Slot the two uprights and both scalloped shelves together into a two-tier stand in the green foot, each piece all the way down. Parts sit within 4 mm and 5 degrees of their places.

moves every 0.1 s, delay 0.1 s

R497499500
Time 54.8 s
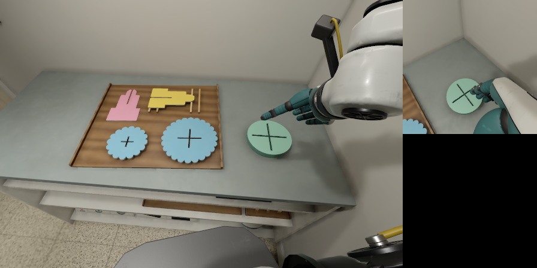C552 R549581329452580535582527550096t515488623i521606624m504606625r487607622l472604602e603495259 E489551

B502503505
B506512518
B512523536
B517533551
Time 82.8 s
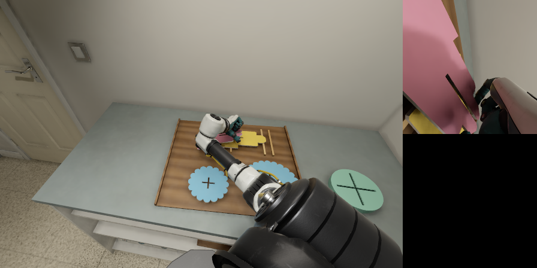C545 R544655402571570494508500600027t516519607i516576608m507544563r490541557l479541551e544620309 E455545

R481459500501500514500
R477460500501500515500t500505499
R474462501501500515500i501495499m500500501
R472466502501500515500r500500501
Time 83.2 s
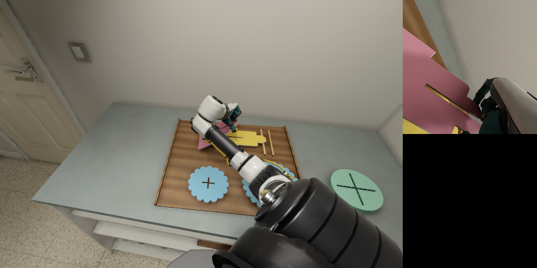C545 R536640403558582496507500600027t516518607i516576607m507545562r490543556l478542551e548616314 E455545

R470471502500500514500t500505499l500500501
R470471501500501512500m500500501
R472466501501501510500
R477463501501500508500t500504499r500500501
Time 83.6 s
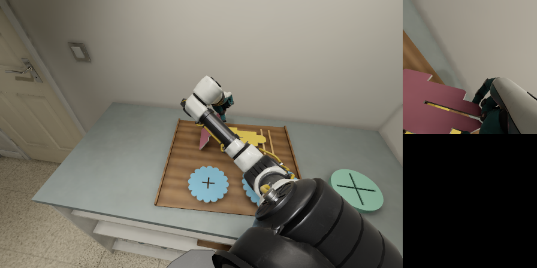C545 R524628404541591496508501600028t516518607i516576608m507545563r490543557l478542552e544612319 E455545

R484466500m500499501
R491476499
hold
R499496498
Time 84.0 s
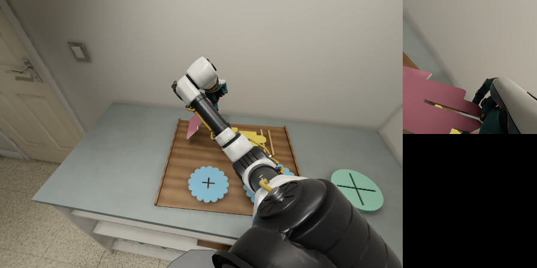C545 R517615404534594497507501600027t516518607i516576608m507544565r490543558l478542552e537609324 E455545

hold
hold
R494497500500495500500t501509498i501491497m500500501r500499501l501499501
R488495502499490500500t501515496i502485495
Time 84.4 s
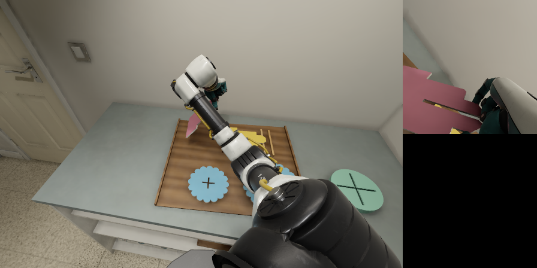C545 R516615404534594497507501600027t516518607i516576608m507544565r490543558l478542552e536609324 E455545

R482493503499485499500t502519495i503482493m500501500r500500499
R479492504500482499500i503482493m500501499l500501499
R476492503500480499500m500501498
R476492503501480499500r499501498l500501499
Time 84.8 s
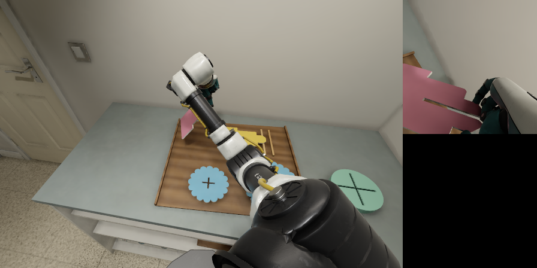C545 R509612406535593504485502599026t516519607i516576607m506545565r490542557l478541552e533609324 E455545

R476492502501480499500l500500499
R476492502501480499500
R475492501501480499500
R475493500502480499500
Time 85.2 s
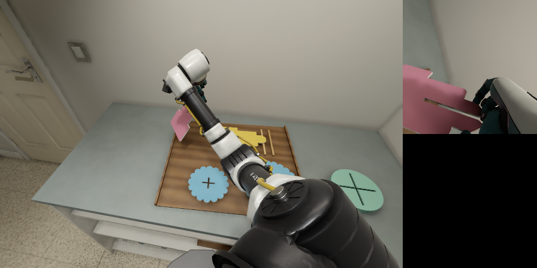C545 R498610408535593515457502590026t517519607i516576607m507545563r490543556l478542551e529608325 E455545

R474493500502480499500
R474494500502480499500
R474495499502480499500
R474495498503480500500
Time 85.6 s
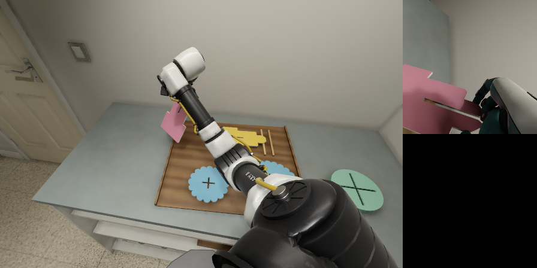C545 R488608410531591527433501574026t517519607i516576607m507545563r489543556l478542551e524608325 E455545

R473496497503480500500
R473496497502480499500
R473497497502480499500
R473497496503480500500
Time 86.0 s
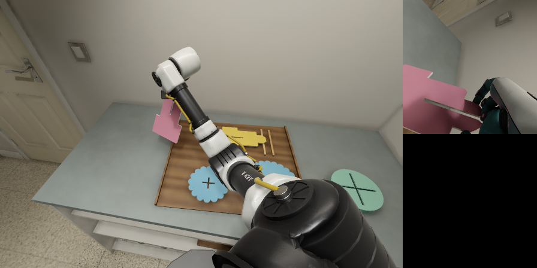C545 R476607410523590538414500552026t517519607i516576607m507545563r489543556l478542551e521608325 E455545

R473499495503480500500
R474499495503481500500
R473499495503480500500
R473499494504480500500
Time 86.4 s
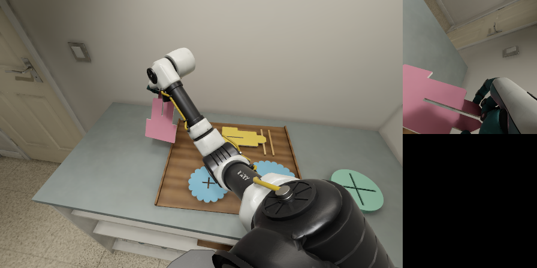C545 R465607409511588546403499526026t517519607i516576607m507545563r489543556l478542551e517607325 E455545

R475499494504481499500
R476499494504481500500
R477500494503480500500
R478501494504480500500
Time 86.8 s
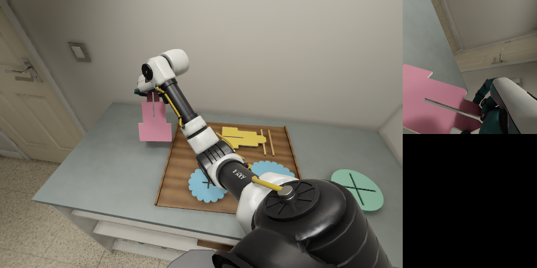C545 R453608407498585552400499497026t517519607i516576607m507545563r489543556l478542551e512605325 E455545

R479500494504481500500
R480500494504481501500
R482500495504480501500
R484500495504480501500
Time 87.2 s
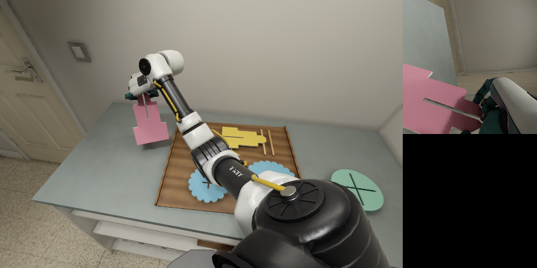C545 R444608405482582555405500469026t517519607i516576607m507545563r489543556l478542551e509602326 E455545

R486500496505481501500
R487499496505481501500
R490498497505481501500
R492497497505481502500
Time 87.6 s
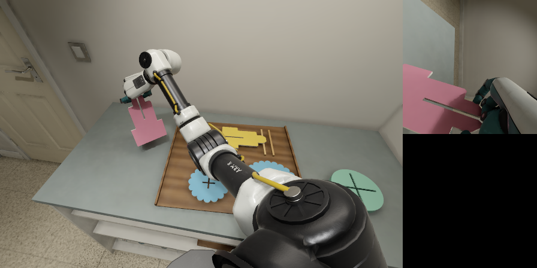C545 R438609404466578553417502444026t517519607i516576607m507545563r489543556l478542551e506598329 E455545

R494497497505484502500
R496497497504487502500
R498497498502493501500
hold
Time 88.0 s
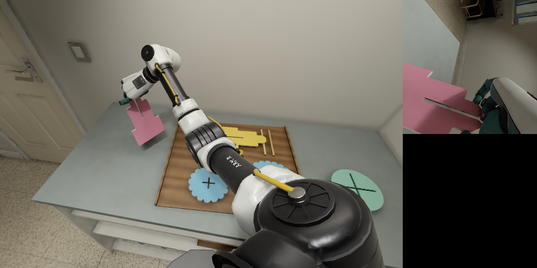C545 R435609404453574549431504428026t517519607i516575607m507545563r489543556l478542551e505593331 E455545

hold
hold
hold
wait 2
R501498497
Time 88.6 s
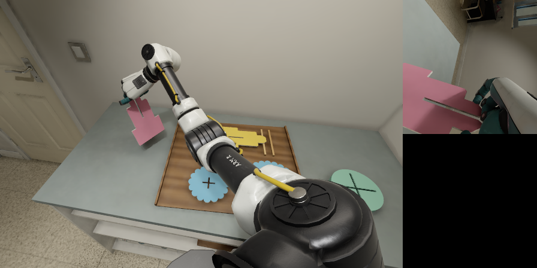C545 R435608404453574549431504428026t517519607i516575607m507545563r489543556l478542551e505593332 E455545

hold
hold
R500497499
hold
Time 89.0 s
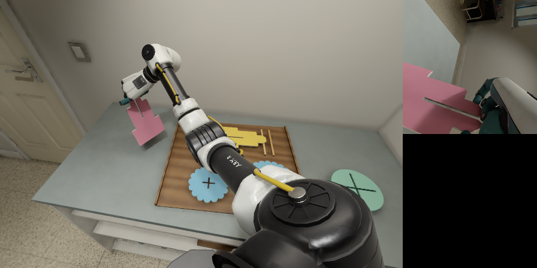C545 R435608403453574549431504428026t517519607i516575607m507545563r489543556l478542551e505593331 E455545

B499499495
B496497486
R501498498 B493494475
B490492466
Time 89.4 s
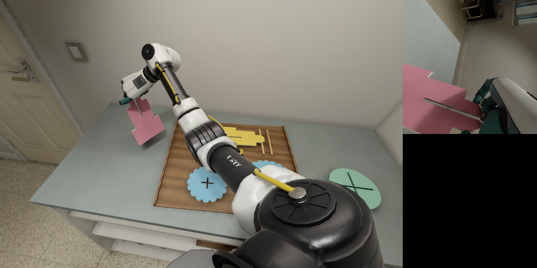C545 R435608404453574549431504428026t517519607i516575607m507545563r489543556l478542551e506593331 E455545

B488490456
B485488447
B483486440
B481484433
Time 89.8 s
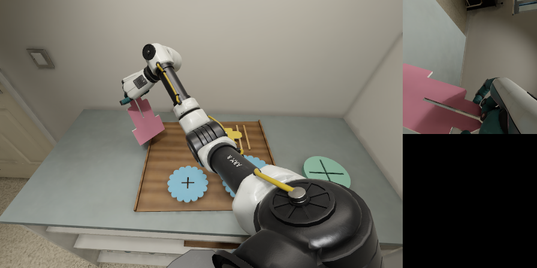C545 R436608404453574549431504428026t517519607i516575607m507545563r489543556l478542551e506593331 E455545

B480483427
B478483422
B477482420
B476481417
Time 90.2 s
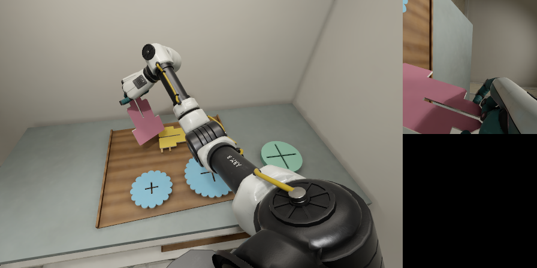C546 R435608403453574549431504428026t517519607i516575607m507545563r489543556l478542551e505593331 E455545

B476482417
B477482418
B477482420
B478483424
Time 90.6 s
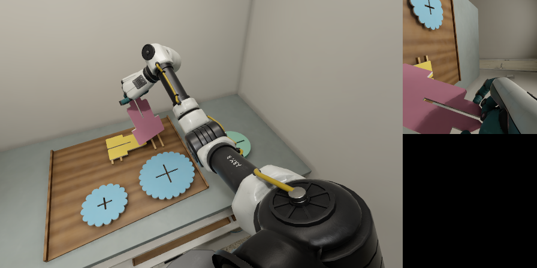C546 R435608403453574549431504428026t517519607i516575607m507545563r489543556l478542551e505593331 E455545

B480484429
Rt501518494i503482494m500500499 B482485435
B484487441
B486489450
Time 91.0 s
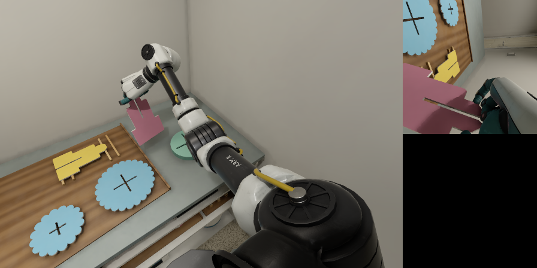C545 R435608403453574549431504428026t517519607i516576607m507545563r489543556l478542551e504593331 E455545

B488491459
B491492468
B494495478
B497497489
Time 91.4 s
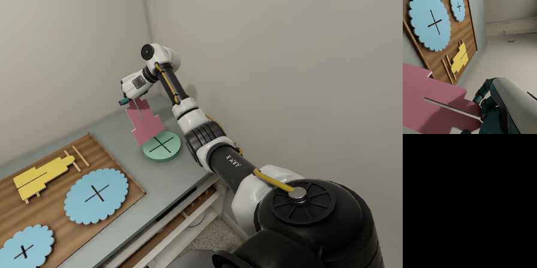C545 R434608404453574549431504428026t516520606i516576608m507545562r489543556l478542551e504593332 E455545

hold
hold
hold
hold
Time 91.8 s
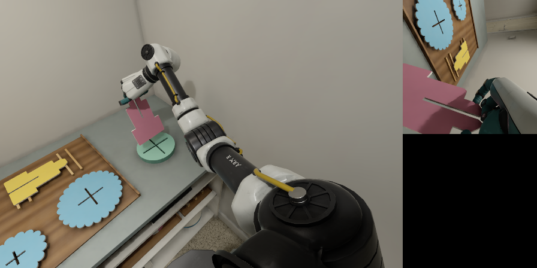C545 R434608404453574549431504428026t516520606i516576608m507545562r489543556l478542551e504593331 E455545

hold
hold
hold
hold
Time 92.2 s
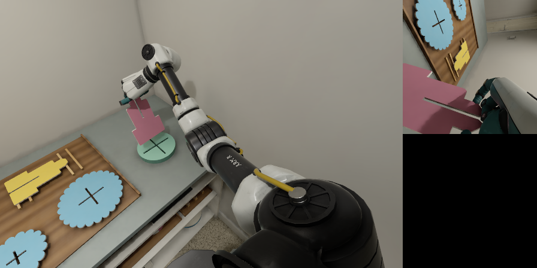C545 R435608404453574549431504428026t516520606i516576608m507545562r489543556l478542551e505593331 E455545

R499507500500500499500
R499515501499500498500
R500520502498500497500
R500518502499500497500
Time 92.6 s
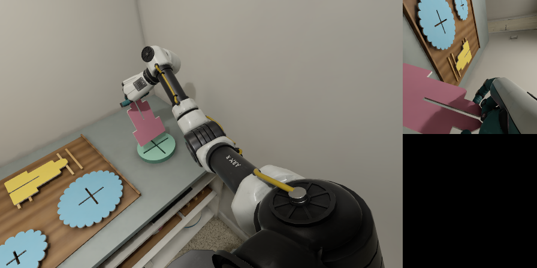C545 R435612404454575548431505428026t516520606i516576608m507545562r489543556l478542551e504593331 E455545

R500515500
R500510498
R501504498500500500500
hold
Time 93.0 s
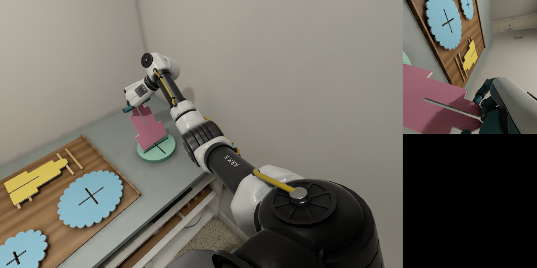C545 R435619405456576547431506427026t516520606i516576608m507545562r489543556l478542551e503593331 E455545

hold
hold
R500499498500500499500
R500501498499500499500
R500502498
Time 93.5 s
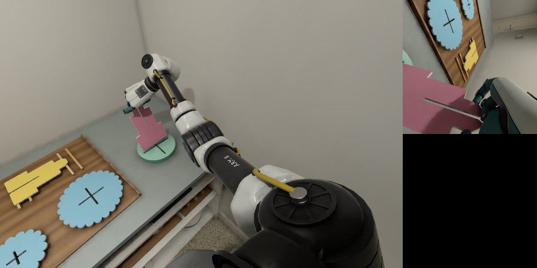C545 R435620405456577547431506427026t516520606i516576608m507545562r489543556l478542551e503592331 E455545

R500502498
R500501499
R500500499
R500499498501500501500
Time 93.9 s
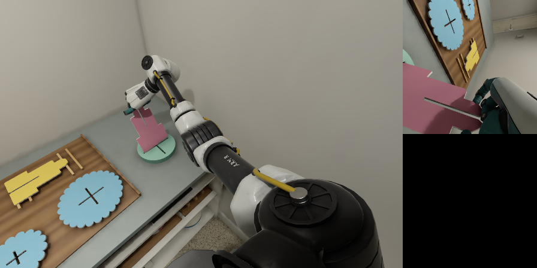C545 R435622405457577546431505427026t516520606i516576608m507545562r489543556l478542551e502592331 E455545

R502498496502500502500
R509496490505500505500
R515494484509500508500
R519495478511500510500
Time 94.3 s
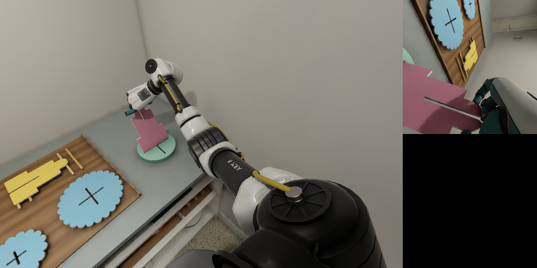C545 R437621403453573550431505428026t516520606i516576608m507545562r489543556l478542551e507597330 E455545

R520495477512500512500
R519497477511500512500
R516499480510499510500
R509499486506499506500
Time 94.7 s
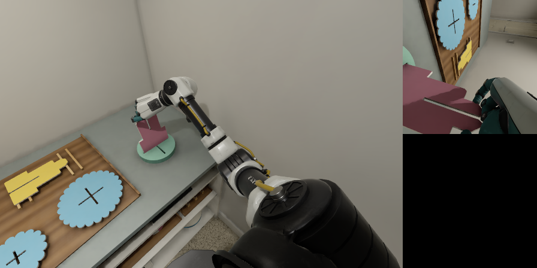C545 R444619395443555561430506429026t517520606i516576608m507545562r489543556l478542551e527611323 E455545

hold
hold
hold
hold
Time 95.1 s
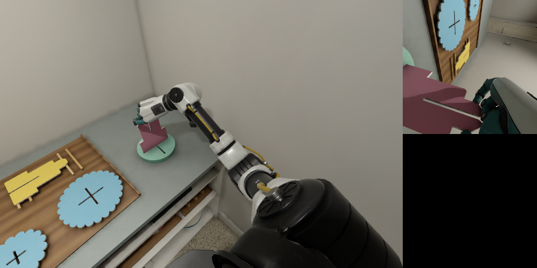C545 R446619393441551562430506429026t517520606i516576608m507545562r489543556l478542551e534613320 E455545

hold
R503502500499500502500
R505505502498500503500
R506507503497500503500
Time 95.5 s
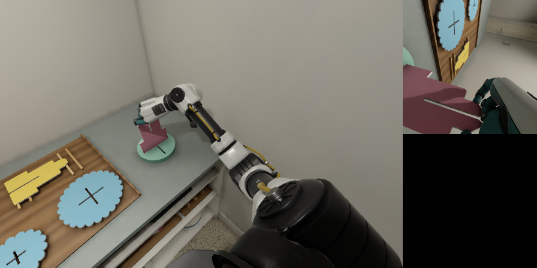C545 R446620394440551562430504429026t517520606i516576608m507545562r489543556l478542551e535613321 E455545

R505506504497500503500
R503503502498500502500
hold
R500499498
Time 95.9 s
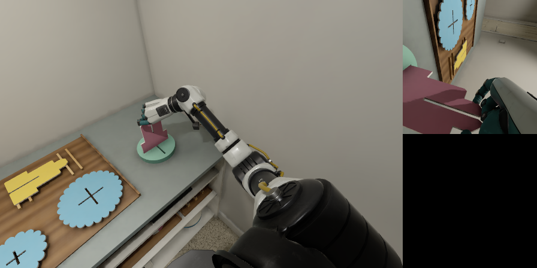C545 R448623395438551560430499429026t516520606i516576608m507545562r489543556l478542551e537612321 E455545

hold
Rt500513497i502486496
Rt500504499i501495499
Rt500499500i500501500
Rt499497501i500503501
hold
Rt500498501
hold
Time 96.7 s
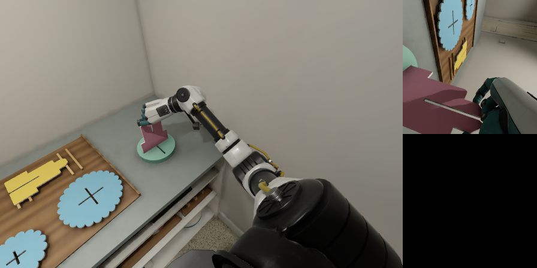C545 R448623395438551560430499429030t515517608i516579609m507545562r489543556l478542551e537612321 E455545

Rm500499503r500498502l500499502
R500497498t500499500m500498507r500499504l501498503
R503493495m500499508r501497504l501498505
R507488492t500499500m500499507r500499505l501499503
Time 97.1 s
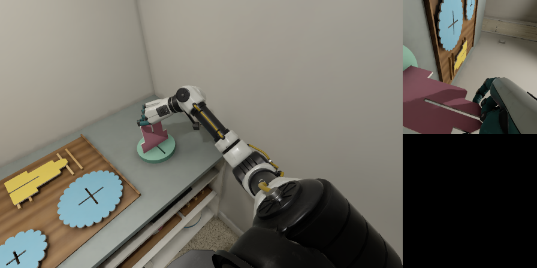C545 R448623395438551560430499429031t516516608i516579609m507544566r490542558l478540553e537612321 E455545

R515479485i499500500m500500505r500500504
R519474480r500500504l500500502
R514480484r500500502
Rr500500502
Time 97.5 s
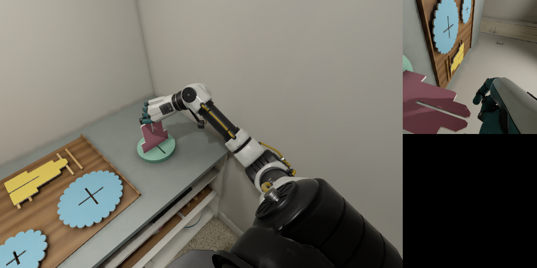C545 R453616390438551560430500429031t516515608i516579609m507543573r490541563l478539556e548609321 E455545

Rr500500502l501500502
hold
Rm500500501
Rl500500501
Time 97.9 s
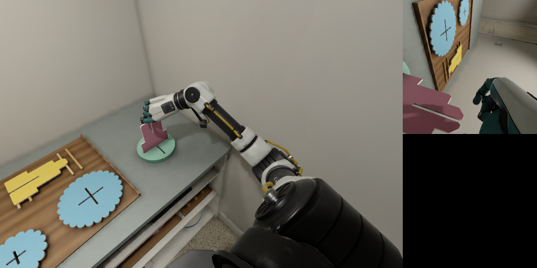C545 R454614389438551560430499429032t516515608i516579609m507543574r490540566l479539559e550608321 E455545

R501494498500502500500
R501488497499507498500
R503482498498512497500
R505479498497516497500
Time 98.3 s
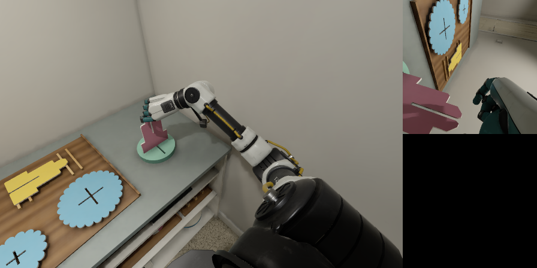C545 R455612389441552562427500432032t516515608i516579609m507543575r490540566l479539560e551608321 E455545

R509478500497519498500
R513481502498520499500
R516484504498520499500
R519488505498519500500
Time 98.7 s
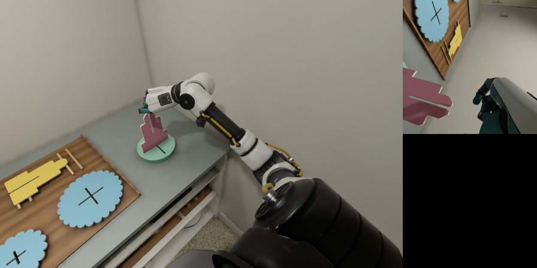C545 R459605390460556572412499452032t516515608i516579609m507543575r490540566l479539560e551610320 E455545

R521491505497520500500
R522493506497520500500
R522494505498520500500
R524496504498520499500
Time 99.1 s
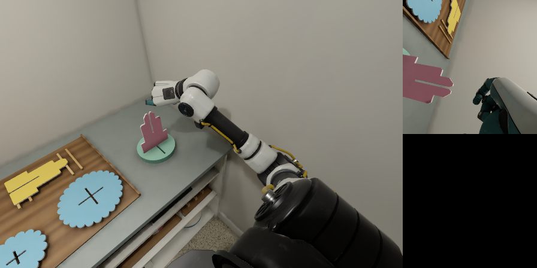C545 R469601393482560578402498479032t516515608i516579609m507543575r490540566l479539560e554610319 E455545

R525498503498520499500
R526499503498520500500
R526500502498520500500
R526500501498520500500
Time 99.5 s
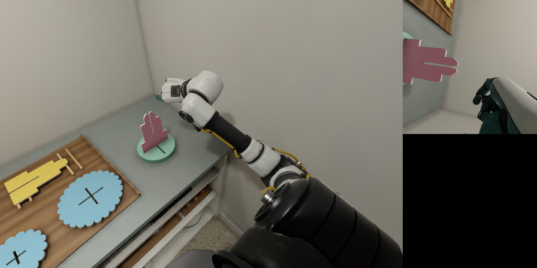C545 R480601395504562578400498507032t516515608i516579609m507543575r490540566l479539560e556610317 E455545

R525501499498520500500
R525500497499520501500
R525500496499520501500
R525500495499520501500
